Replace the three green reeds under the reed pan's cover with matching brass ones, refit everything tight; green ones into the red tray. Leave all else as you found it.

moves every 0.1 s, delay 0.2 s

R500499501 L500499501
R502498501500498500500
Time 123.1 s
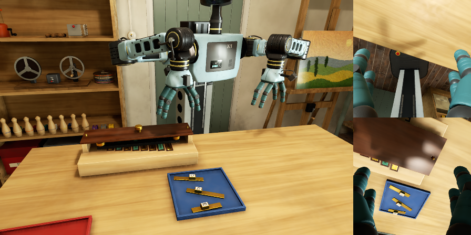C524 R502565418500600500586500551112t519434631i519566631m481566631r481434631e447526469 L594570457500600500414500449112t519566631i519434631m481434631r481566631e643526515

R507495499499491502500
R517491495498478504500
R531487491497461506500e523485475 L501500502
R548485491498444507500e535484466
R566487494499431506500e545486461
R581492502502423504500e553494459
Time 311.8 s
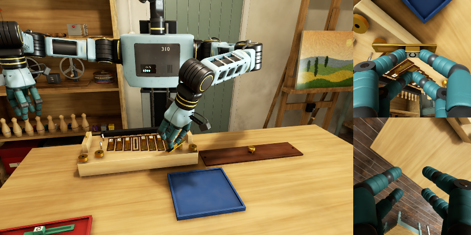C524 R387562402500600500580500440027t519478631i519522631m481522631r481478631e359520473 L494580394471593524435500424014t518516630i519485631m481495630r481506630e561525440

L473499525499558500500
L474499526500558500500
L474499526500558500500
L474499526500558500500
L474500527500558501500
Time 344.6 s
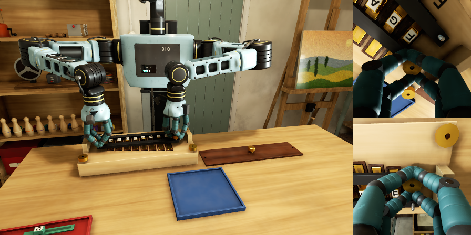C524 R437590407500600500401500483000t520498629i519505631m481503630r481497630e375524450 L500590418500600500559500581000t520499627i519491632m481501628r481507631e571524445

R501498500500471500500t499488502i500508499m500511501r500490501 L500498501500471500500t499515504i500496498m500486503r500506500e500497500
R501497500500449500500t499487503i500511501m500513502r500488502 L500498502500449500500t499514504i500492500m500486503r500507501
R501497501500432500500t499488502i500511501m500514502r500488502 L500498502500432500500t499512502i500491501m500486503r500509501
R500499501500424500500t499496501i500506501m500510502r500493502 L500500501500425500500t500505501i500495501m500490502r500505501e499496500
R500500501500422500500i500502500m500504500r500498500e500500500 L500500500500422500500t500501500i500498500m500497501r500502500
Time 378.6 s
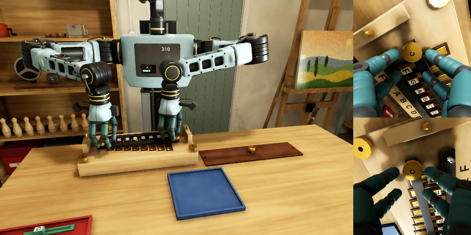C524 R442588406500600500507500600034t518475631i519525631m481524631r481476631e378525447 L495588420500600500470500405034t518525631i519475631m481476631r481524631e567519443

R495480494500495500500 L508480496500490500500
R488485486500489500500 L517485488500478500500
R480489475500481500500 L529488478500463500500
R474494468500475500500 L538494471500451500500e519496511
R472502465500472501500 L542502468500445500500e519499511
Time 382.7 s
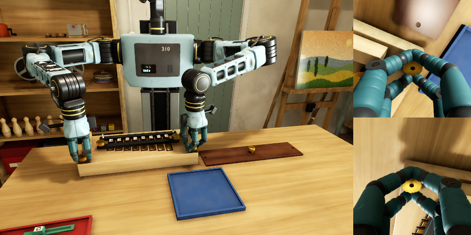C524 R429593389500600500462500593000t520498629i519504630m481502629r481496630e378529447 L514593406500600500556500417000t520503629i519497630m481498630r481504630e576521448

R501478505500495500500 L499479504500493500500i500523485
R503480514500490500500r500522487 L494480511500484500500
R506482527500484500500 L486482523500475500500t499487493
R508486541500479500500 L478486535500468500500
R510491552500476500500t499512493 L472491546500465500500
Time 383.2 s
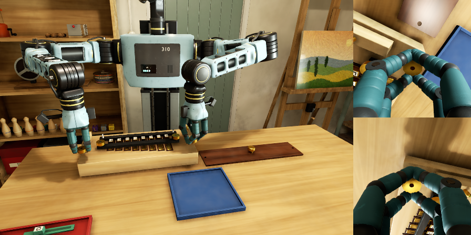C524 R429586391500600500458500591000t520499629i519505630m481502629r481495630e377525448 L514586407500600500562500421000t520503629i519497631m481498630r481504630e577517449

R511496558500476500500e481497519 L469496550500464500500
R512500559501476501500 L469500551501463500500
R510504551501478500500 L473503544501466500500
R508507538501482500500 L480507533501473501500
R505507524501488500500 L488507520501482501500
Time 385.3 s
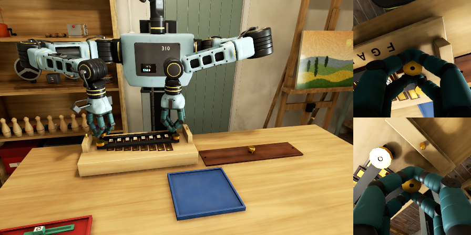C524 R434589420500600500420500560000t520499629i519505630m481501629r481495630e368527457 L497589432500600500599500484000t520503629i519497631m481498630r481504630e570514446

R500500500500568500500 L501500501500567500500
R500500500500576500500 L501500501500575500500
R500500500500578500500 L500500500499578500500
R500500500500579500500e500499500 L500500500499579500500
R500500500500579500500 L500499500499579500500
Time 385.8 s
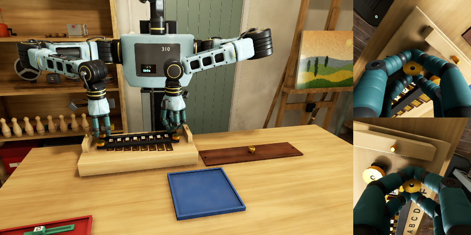C524 R435590420500600500472500596000t520499629i519505631m481501629r481495630e368527457 L497590432500600500570500428000t520503629i519497631m481498630r481504630e570515446

R500500500500579500500 L500499500500579500500
R500500500500579500500 L500500500500579500500e499502499
R500500500500579500500 L500500500500579500500
R500500500500579500500e501499499 L500500500499579501500
R500500501500579500500 L500500500499579501500
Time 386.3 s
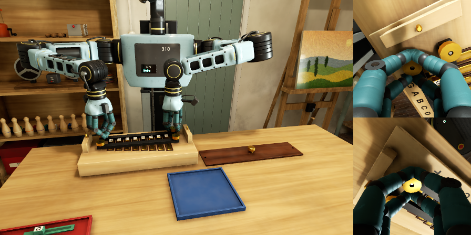C524 R435590420500600500574500567000t520499629i519505631m481501629r481495630e368527457 L497590432500600501466501406000t520502629i519496631m481498630r481504630e570518445

R500500501500579500500 L500499500500578501500
R500500501500579500500e499499501 L500499500500578500500
R500500501500578499500 L500499500500579500500e500502500
R500500501500578500500 L500500500499579501500
R500500501500579500500 L500499500500579501500
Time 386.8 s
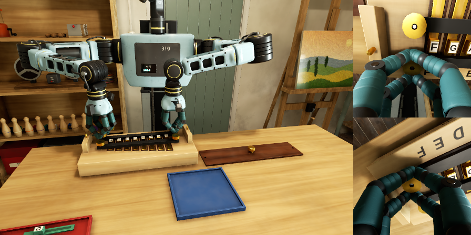C524 R435590420500600500593500463000t520499629i519505631m481501629r481495630e368527457 L497590432500600500401500489000t520502628i519496631m481498630r481503630e571519445

R500500501500579500500 L500499500500579501500
R500499501499579500500e500499500 L499499500500579500500e499501499
R500499501499579500500 L499499501500579500500
R500499501499579500500 L499499501500579500500
R500500501500579500500 L499499501500579501500
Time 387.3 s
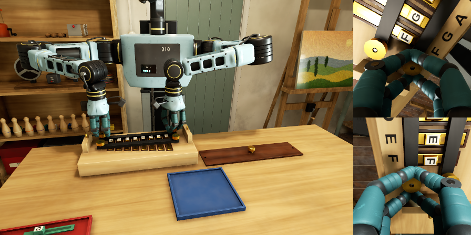C524 R434590420500600500508500400000t520499629i519505631m481501629r481495630e368528457 L497590432500600500446500584000t520502629i519496631m481498630r481504630e571520445

R501500501500579500500e501499499 L500499501500579501500e500502500
R501500501500575500500 L500499501500575501500
R501499501499554500500 L500499501500554500500
R501499500499530500500 L500499501500530500500
hold
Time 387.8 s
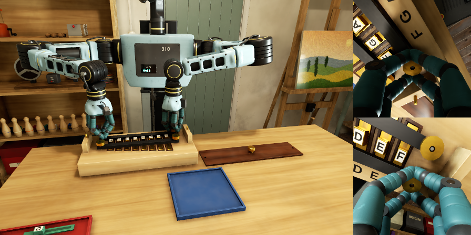C524 R434590420500600500414500449000t520499629i519505631m481501629r481495630e368527457 L497590432500600500552500586000t520502629i519496631m481498630r481504630e571521445

R500499500500503500500
hold
hold
R501499500500498500500t499510495i500479488m500483490r500520488 L500498501500498500500t499490495i500522486m500519488r500480488
R501498500500492500500t499501498i500490494m500495496r500509494 L500498501500492500500t499499498i500510493m500507494r500491494
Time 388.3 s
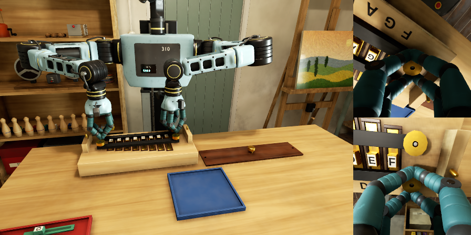C524 R434590420500600500404500473000t520499629i519506631m481501629r481495630e368528457 L497590432500600500572500569000t520502629i519496631m481498630r481504630e571521445

R501498500500471500500t499491501i500504499m500508501r500495499 L500498501500472500500t499509502i500495499m500493500r500505500
R501498500500449500500t499487503i500509501m500513503r500491501 L500497501500450500500t499512502i500489500m500487501r500511501
R501497501500431500500t499486503i500512501m500515503r500489501e501498499 L500497502500432500500t499512503i500487502m500486502r500512502e498494500
R501498501500424500500t499490502i500510501m500513502r500491501 L501499502500425500500t499509502i500488502m500489502r500511502
R500499501500421500500t499496500i500503500m500507501r500496500 L500500501500422500500t500502501i500495501m500496501r500508501
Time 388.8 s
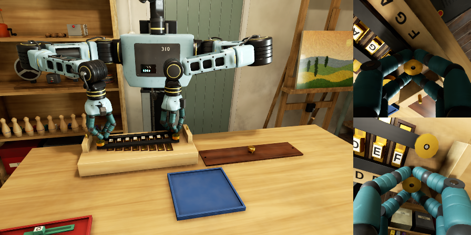C524 R434589420500600500418500442005t519489630i519510631m481509630r481489630e368528457 L497589432500600500544500590005t519512630i519491630m481490630r481509630e571521445

R500500501500422500500t500501500m500501500r500500501e500499500 L501500501500422500500t500499500i500499500m500501500r500501500
R500500501500422500500m500498500r500502500 L500499501500421500500i500502500m500502500
R500499501500422500500m500497500 L501499501500421500500r500497500
R500499501500421500500t500501500i500499500r500501500e501499499 L500499501500421500500e499496500
R500500501500421500500 L500500501500422499500
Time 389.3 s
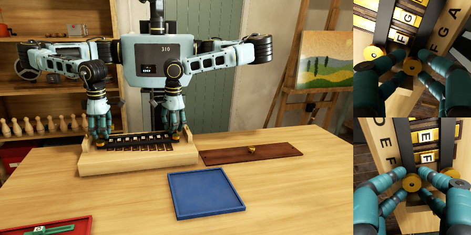C524 R434589420500600500515500401014t519485631i519515631m481516631r481485631e368527457 L497589432500600500440500580015t519515632i519484631m481485631r481516631e571519446

R501500501500422500500 L500500501500422499500
R501500501500422500500 L501500501500422499500
R501499500500422500500e501498499 L501500501500422500500e498496500
R500499500500422500500 L501499501500421500500
R500499501500422500500 L501499501500421500500
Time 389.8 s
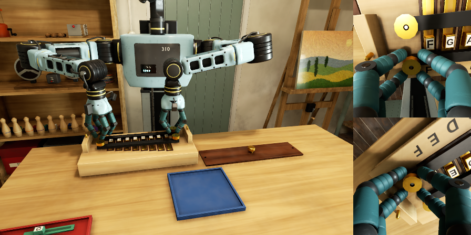C524 R434589420500600500595500470013t519485631i519515631m481515631r481486631e368528457 L497589432500600500402500482014t519515632i519485631m481486631r481515631e571518445

R500500501500422501500 L500499501500421500500
R501500501499421501500e502498498 L500500501500422500500
R501499501499421500500 L500500501500422500500
R501499501500421500500 L501500501500422500500e497495500
R500499501500422500500 L501500501500422500500
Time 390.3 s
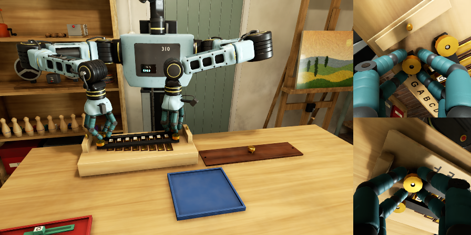C524 R434589420500600500570500572013t519485631i519515631m481515631r481486631e368527457 L497589432500600500473500404014t519515632i519485631m481486631r481515631e571517446

R500500501500422500500 L501500501500421500500
R500501501500426500500e501501499 L500501501500425500500
R501501501500446500500 L500501501501446500500
L500501501501470500500
R501500501499489500500
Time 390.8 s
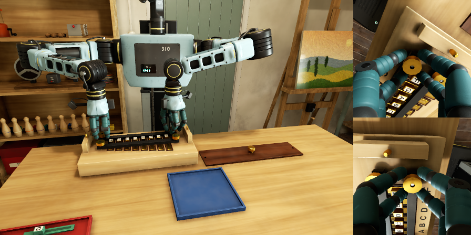C524 R434590420500600500469500595013t519485631i519515631m481515631r481486631e368527457 L497590432500600500573500431014t519515632i519485631m481486631r481515631e570515446

hold
hold
hold
R500499501500502500500t500505500i500495500m500495500r500505500 L501499501500502500500t500494500i500506500m500506500r500494500
R500499501500504500500 L501499501500504500500
R500499501500505500500t500505500m500494500r500505500 L501499501500506500500t500494500i500506500m500506500r500494500
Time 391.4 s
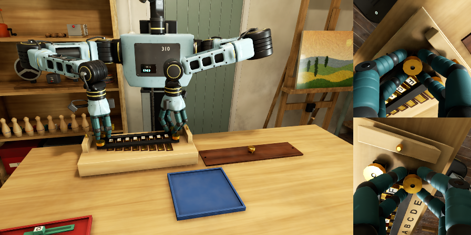C524 R434590420500600500453500588013t519485631i519515631m481515631r481486631e368527457 L497590432500600500583500445014t519515632i519485631m481486631r481515631e570515446

R500500501500506500500t500505500i500495500m500499500r500505500 L500500501499506500500t500494500i500506500m500506500r500494500
R500500501500506500500t500505500i500495500r500505500 L500500501499506500500t500498499i500503499m500502499r500497499
R500500501500510500500t500505500r500505500 L500500501500510500500t500493497i500510496m500510496r500490496
R500499501500529500500t500503499i500496499m500493498r500506498 L500500501500529500500t500488494i500517491m500517491r500483491e499499500
R500499501500550500500t500510495i500486493m500482493r500515493e500498500 L500499500500550500500t500487494i500519490m500519490r500481490
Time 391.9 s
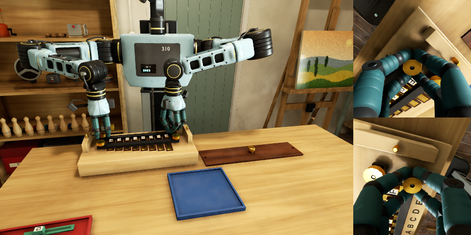C524 R434590420500600500459500591000t519493631i519508631m481511632r481492632e368527457 L497590432500600500579500439000t519508632i519492632m481493632r481508632e570515446

R500499501500567500500t500516491i500477487m500474487r500523486 L500499501500567500500m500515492
R500499501500574500500t500517490i500475485m500474485r500524485 L500499501500574500500t499490495i500518490m500517491r500482490
R500499501500576500500 L500499501500576500500t499489494i500520488m500519489r500480488
R500499501500577500500e501499499 L500499500499577501500t499488493i500523486m500521487r500478486e501503500
R500499501500577500500 L500499500499577501500i500523486
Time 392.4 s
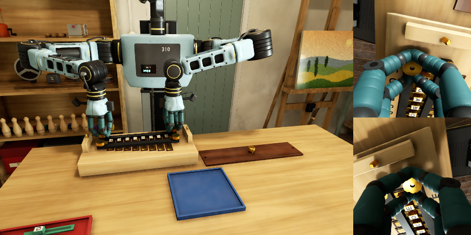C524 R434590420500600500524500597000t519497630i519504630m481504630r481498629e368527457 L497590432500600500525500403000t520502629i519496630m481498629r481504630e570516446

R500499501500578500500t499514492 L500499500499577501500
R500499501500577500500 L500499501500577500500
R500499501500577500500e501500499 L500499501500578500500
R500499501500577500500 L500499500500578500500
R500499501500578500500 L500499500500578501500
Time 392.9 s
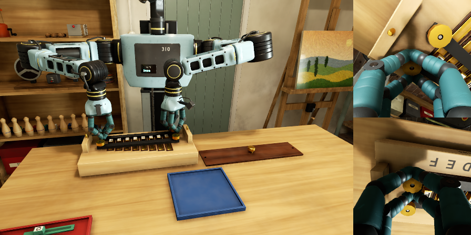C524 R434590420500600500597500523000t520497630i519504630m481504630r481498629e368528457 L497590432500600500426500433000t520501628i519495631m481498630r481504630e571518445

R500499501500578499500e500499500 L500499500500577501500e500502500
R500499500500577499500 L500499500500577501500
R500499500500577500500 L500499500499577501500
R500499500500577500500 L500499500499577501500r500477486
R500499500500577500500e501499499 L500499500499577500500i500525484e500501500
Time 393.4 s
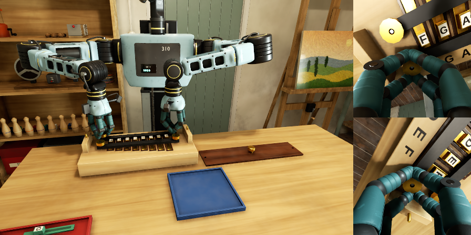C524 R434590420500600500565500424000t520497630i519504630m481504630r481498629e368528457 L497590432500600501407500536000t520501628i519494631m481498630r481504630e571519445

R500499501499577500500m500478486 L500499500500577500500
R500499501499578500500 L500499500500578500500
R500499500499578500500 L500499500500578500500
R500499500500578500500e501499499 L500499501500578500500e501500500
R500499500500577500500 L500499501500577500500
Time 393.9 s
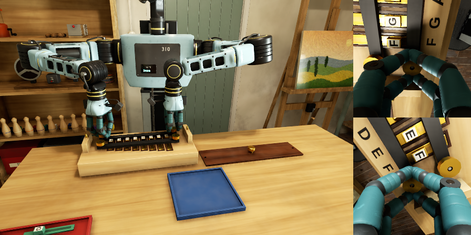C524 R434590420500600500463500407000t520496630i519504630m481504630r481498629e368528457 L497590432500600500489500599000t520501628i519494631m481498629r481505631e571520445

R500499500500577500500 L500499501500577500500
R500499500500573500500 L500499501500573500500
R500498500499553500500 L500499501500553500500
R500498500499530500500 L500499501500530500500
hold
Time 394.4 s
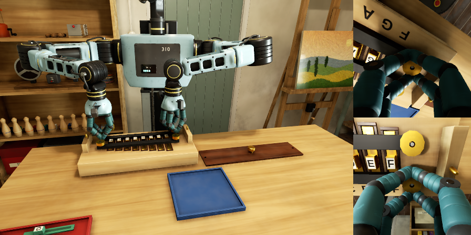C524 R434590420500600500400500490000t520496630i519503630m481504630r481498629e368528457 L497590432500600500583500556000t520501628i519494631m481498629r481505631e571521445

R500499500500503500500 Lt499494497i500518490m500514492r500483490
hold
hold
R500498500500498500500t499513493i500481489m500480488r500518489 L500498501500498500500t499495498i500516492m500511494r500485492
R500497500500492500500t499504497i500493495m500492495r500506495e500495500 L500497501500492500500t499502500i500506495m500502497r500495496
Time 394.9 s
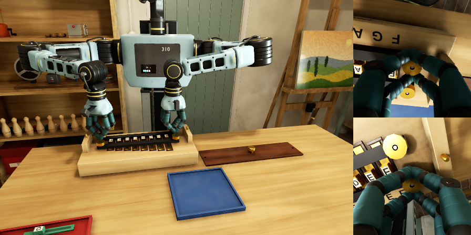C524 R434590420500600500401500516000t520496630i519503630m481504630r481498630e368529457 L497590432500600500595500533000t520501628i519494631m481498629r481505631e571521445

R500497500500471500500t499493500i500506500m500505500r500492500 L500497501500472500500t499511502i500495499m500491501r500506500
R500497500499449500500t499489501i500511501m500511501r500487501 L500497501500449500500t499513503i500490501m500488502r500510501e499495500
R501496500499431500500t499488502i500512502m500513502r500487502 L500497501500432500500t499512502i500489501m500487502r500511501
R501498501499424500500i500510502m500511502r500490502 L501499501500425500500i500490501m500491501r500509501
R500500501500422500500t500498501i500504501m500506501r500496501 L501500501500423500500t500502500i500496500m500497500r500506500
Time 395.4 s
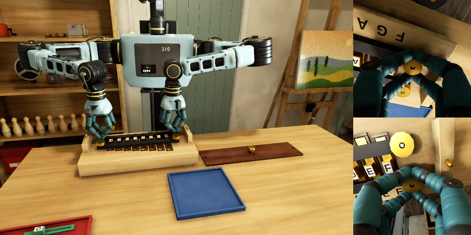C524 R434590420500600500400500492001t519491630i519508630m481507630r481492630e368528457 L497589432500600500583500555002t519510630i519492630m481492630r481508630e571521445

R500500501500422500500i500501500m500501500r500500501e501499498 L501500501500422500500t500499500i500500501r500501500e501497501
R500499501500422501500t500501500i500499500m500498500r500502500 L501500501500422500500i500502500m500501500r500498500
R501499501500422501500 L500500501500422500500
R501499501500422500500i500499500 L500499501500422500500
R501500501500422500500e501499499 L500499501500421500500e498496500
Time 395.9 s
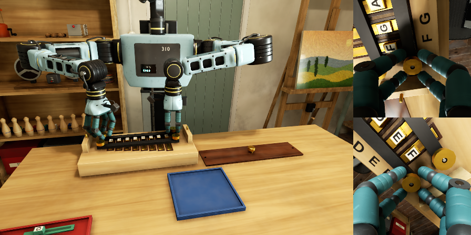C524 R434589420500600500461500408015t519485631i519516631m481516631r481485632e368527457 L497589432500600500490500600014t519515631i519485631m481485631r481516631e571520445

R500499501500421500500 L500499501500421500500
R500499501500421500500 L500499501500422500500
R500499501500422500500 L501500501500422499500
R500500501500422501500e501498500 L501500501500422499500e497496499
R500500501500422501500 L501500501500422499500
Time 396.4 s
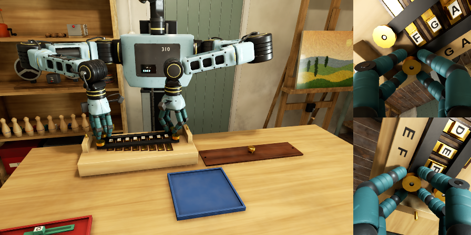C524 R434589420500600500565500424013t519485631i519515631m481515631r481485631e368527457 L497589432500600500407499535013t519514631i519485631m481485631r481515631e571518446

R501499501500422501500 L501499501500422500500
R501499501500422500500 L500499501500422500500
R501499501500422500500e501499499 L500499501500422500500e498496500
R500500501500422500500 L500500501500422500500
R500500501500421500500 L500500501500421500500
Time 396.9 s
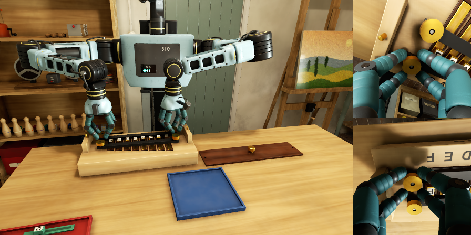C524 R434589420500600500597500524013t519485631i519515631m481515631r481485631e368527457 L497589432500600500426500432013t519514631i519485631m481485631r481515631e571517446

R500500501500421500500 L501500501500421500500e497496500
R501499501500422500500 L501499501500422500500
R501500501499422500500e500498500 L501500501500422500500
R501501501499426500500 L500501501501426500500
R500501501499446500500 L500502501501446500500e498495500
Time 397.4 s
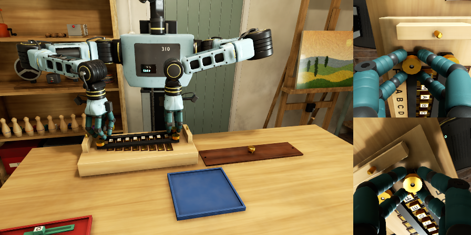C524 R434589420500600500521500598013t519485631i519515631m481515631r481485631e368528457 L497589432500600500528500404013t519514631i519485631m481485631r481515631e570515446

L500501501500470500500
R500500501500489500500 L501500501
hold
hold
R501499501
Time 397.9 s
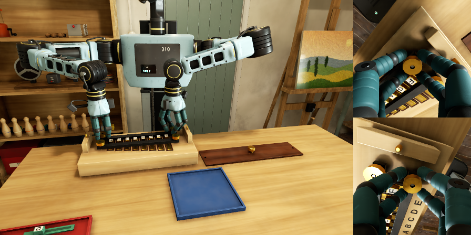C524 R434590420500600500454500589013t519485631i519515631m481515631r481485631e368527457 L497590432500600500583500444013t519514631i519485631m481485631r481515631e570514446

hold
Rt500505500i500495500m500494500r500506500 Lt500495500i500505500m500505500r500495500
R500499501500502501500 L500499501500502500500
R500499501500504501500t500505500i500495500m500494500r500506500 L500499501500504500500t500495500i500505500m500505500r500495500
R500499501500505500500t500506500i500495500m500494500 L500500501500505500500t500499500i500505500m500505500r500495500
R500500501500506500500t500505500i500495500m500499500r500501500 L500500501500506500500i500505500m500505500r500495500
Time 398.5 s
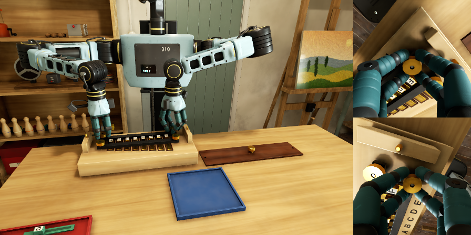C524 R434590420500600500454500589006t519489631i519511631m481510631r481489632e368527457 L497590432500600500583500444006t519511631i519489631m481489631r481511631e570513446

R500500501500506500500t500503500i500494500r500500499 L500500501500506500500t500501500i500501500m500505500r500495500
R501500501500510500500t500506497i500491496m500489495r500512495 L500500501500510500500t500495498i500506497m500505498r500495497
R501500501500528500500t500510494i500484491m500481491r500519491 L501500501500529500500t500488495i500515492m500513493r500486492
R501499501499550500500t500511494i500484490m500480490r500520490 L501500501500550500500t500486494i500519490m500516491r500482490
R500499501499567500500t500511494i500483490m500481490r500519490e499498501 L501499501500567500500t500489495i500517491m500515491
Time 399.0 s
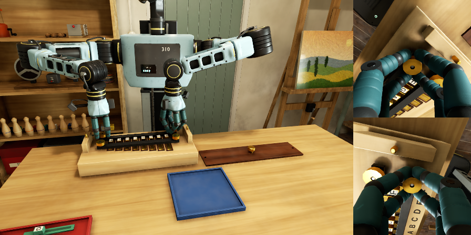C524 R434590420500600500464500593000t519494631i519506631m481508631r481492631e368527457 L497590432500600500576500435002t519510631i519492631m481493631r481507631e570514446

R500499501500574500500t500512494i500482489m500480489r500520489 L500498501500574500500t500490495i500519490m500517490r500482490
R500499501500577500500t500514493i500479488m500478488r500522488 L500499500500576500500t499489494i500521488m500519489r500479488
R500499501500577500500t500515492i500477486m500476486r500524486 L500499500500577501500t499488493i500523486m500521487r500477486
R501499501500577500500e501499499 L500499500499577501500e501503500
R501499501500577500500 L500498500499577501500
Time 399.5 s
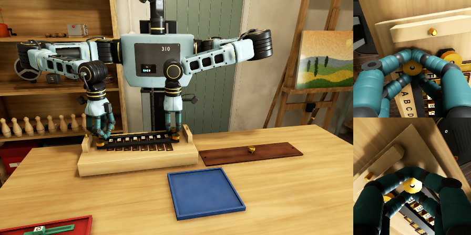C524 R434590420500600500554500584000t519495630i519505630m481505630r481494630e368527457 L497590432500600501492501400000t519505629i519494630m481495630r481506630e570516445

R501498500500577500500 L500498501499577501500t500488494
R500499501500577500500 L500499501499578500500
R500498501500578499500e500500501 L500499500500578500500
R500498501500578499500 L500499500500578500500
R500498501500578500500 L500499500500577500500e501501500
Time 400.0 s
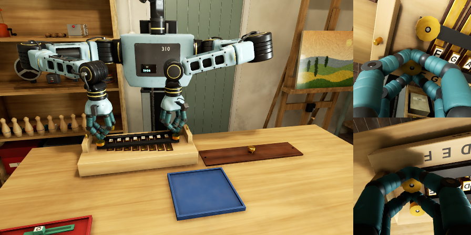C524 R435590420500600500600500491000t520497629i519504630m481502630r481496630e368528457 L497590432500600500408500461000t519504629i519494630m481495630r481506630e571518445

R500498501500577500500 L500498501500577501500
R500498501500577500500e502499499 L500498501500577501500
R500498501499577500500 L500498501500577501500i500523486
R500498501499577500500 L500499501500577501500
R500498501500577500500e500499500 L500499501499577501500e499500500
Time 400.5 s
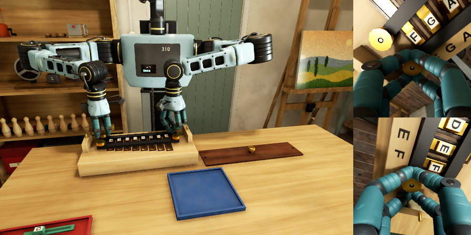C524 R434590420500600500537500407000t520497629i519504630m481502630r481496630e368528457 L497590432500600500423500564000t519504629i519494630m481495630r481506630e571519445

R500498501500577500500 L500499501499577500500
R500498501500577500500 L500498501499578500500
R500498501499578500500 L500498501500578500500
R501498501499578500500e501499500 L500498501500578500500
R501498501499578500500 L500498501500577500500
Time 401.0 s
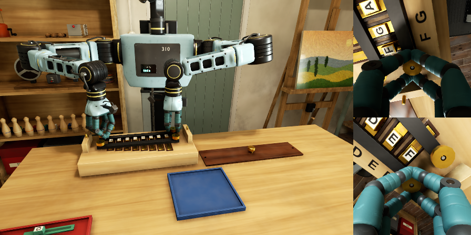C524 R434590420500600500435500424000t520497629i519504630m481502630r481496630e368528457 L497590432500600500522500598000t519504629i519494630m481495630r481506630e571519445

R501498501500573500500t499513493 L500499501500573500500
R501498500500553500500 L500499501500553500500
hold
L500498501500511500500
R500498500499503500500 Lt499493496i500516491m500514492r500484491
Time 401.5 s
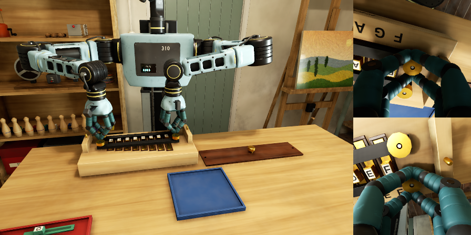C524 R434590420500600500401500511000t520497629i519504630m481502630r481496630e368528457 L497590432500600500593500538000t519504629i519494630m481495630r481506630e571521445

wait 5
Lt500491496i500517491m500515492r500483491
L500497501r500482491
Li500518491m500516491r500482490
hold
hold
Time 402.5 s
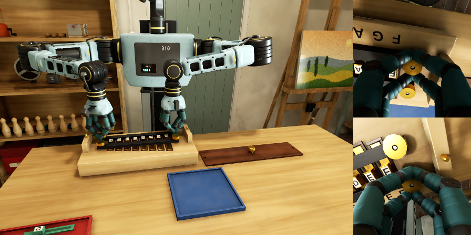C524 R434590420500600500401500517000t520497629i519504630m481502630r481496630e368529457 L497590432500600500594500533000t519505629i519494630m481495630r481506631e571521445

R500497500500497500500t499510494i500481488m500482488r500520488 L501497501500498500500t499492496i500515491m500514492r500484491
R500497500500492500500t499502498i500492494m500494495r500508494 L501496501500493500500t499499499i500506496m500505497r500493496
R500496500500473500500t499492502i500505500m500507501r500494500e501496499 L501496501500474500500t499507501i500495499m500494500r500504499e500499501
R500496500500452500500t499488502i500510501m500512502r500490501e501496499 L500497501500453500500t500509502i500492501m500490502r500508501e498496500
R501496500500436500500t499487503i500512502m500514503r500489502e502496498 L501499501500437500500t500508502i500492502
R501498500500429500500t499491502i500510502m500512502r500491501e502498498 L501500501500430500500t500505501i500494501m500495501r500507501
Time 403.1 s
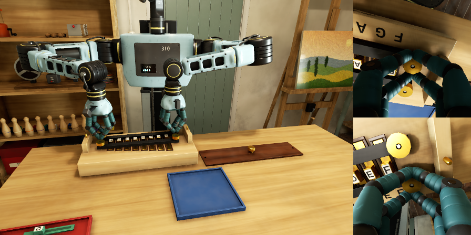C524 R434590420500600500400500501000t519494629i519506630m481504629r481493630e368528457 L497589432500600500588500547001t519509630i519492630m481492630r481508630e571521445

R500500501500427500500t500497501i500503501r500496501 L501500501500428500500t500501500m500498500
R500500501499427500500t500501500m500501500r500500499 L500499501500427500500i500499500r500501500
R500500502499427500500m500498500r500502500 L500499501500427500500
R500499501500427500500e501499499 L500499501500427500500e499496500
R501499501500427501500r500501500 L500500501500427500500
